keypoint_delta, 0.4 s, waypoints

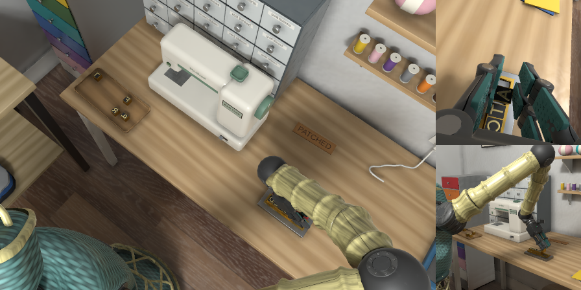R 338 1201 244, 54 73 -41, -60 0 -80, 23. Camera 1286, 5 93 37, 100 -6 0

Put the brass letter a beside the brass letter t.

R503500499494499492504500507
